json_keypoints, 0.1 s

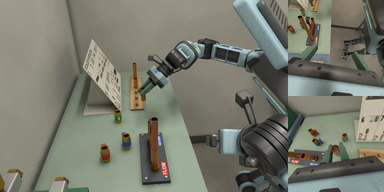R 648 -202 168, 74 26 -62, 33 -95 -1, 21. L 417 288 310, -8 -74 -67, -99 10 0, 110. Base. Camera 620 707 698, 2 -86 -52, -100 0 -3
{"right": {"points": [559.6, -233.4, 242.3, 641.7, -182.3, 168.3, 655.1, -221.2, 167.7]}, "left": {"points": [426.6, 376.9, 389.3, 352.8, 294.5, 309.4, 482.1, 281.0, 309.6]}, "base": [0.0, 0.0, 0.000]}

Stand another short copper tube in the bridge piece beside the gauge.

{"right": {"points": [552.3, -187.0, 250.3, 634.8, -140.1, 176.1, 642.6, -158.5, 175.9]}, "left": {"points": [426.7, 377.1, 389.0, 352.8, 294.7, 309.1, 482.1, 281.2, 309.4]}, "base": [0.1, -0.1, 0.000]}
